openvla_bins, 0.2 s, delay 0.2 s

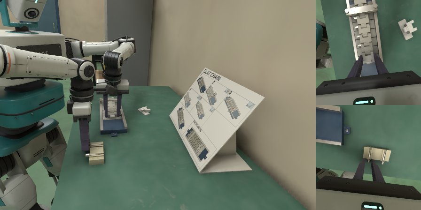R -247 135 647, -9 92 37, 28 38 -88, 24. L -208 40 862, -15 82 55, 96 -3 29, 41. Base. Camera 418, 9 -92 -37

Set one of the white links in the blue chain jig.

128 128 128 128 128 128 0 128 128 128 128 128 128 112 128 128 128
